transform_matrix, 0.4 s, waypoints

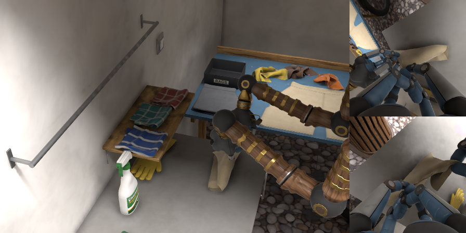R 496 -216 993, 0 49 -87, 100 4 2, 0, tips 0 -5 175, -25 0 113, 0 14 179, 14 0 154. L 508 -116 1072, 0 -51 -86, -42 78 -46, 0, tips 0 6 175, -25 0 113, 0 -13 179, 16 0 150. Base. Camera 279 1205 2206, 27 -76 -59, -95 -32 -1
right matrix: -0.044 0.999 0.001 0.496 0.869 0.038 0.493 -0.216 0.492 0.023 -0.870 0.993; gripper: 0.000; thumb: 0.000 -0.005 0.175; index: -0.025 0.000 0.113; middle: 0.000 0.014 0.179; ring: 0.014 0.000 0.154
left matrix: -0.909 -0.417 -0.004 0.508 -0.357 0.783 -0.510 -0.116 0.216 -0.462 -0.860 1.072; gripper: 0.000; thumb: 0.000 0.006 0.175; index: -0.025 0.000 0.113; middle: 0.000 -0.013 0.179; ring: 0.016 0.000 0.150
base: 0.000 0.000 0.000

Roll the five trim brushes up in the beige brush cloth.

right matrix: -0.044 0.999 0.000 0.501 0.870 0.039 0.492 -0.218 0.492 0.021 -0.870 0.999; thumb: 0.000 -0.002 0.173; index: -0.026 0.000 0.114; middle: 0.000 0.003 0.173; ring: 0.016 0.000 0.152
left matrix: -0.909 -0.417 -0.004 0.512 -0.356 0.783 -0.510 -0.118 0.216 -0.462 -0.860 1.080; thumb: 0.000 0.002 0.174; index: -0.026 0.000 0.113; middle: 0.000 -0.004 0.174; ring: 0.018 0.000 0.147
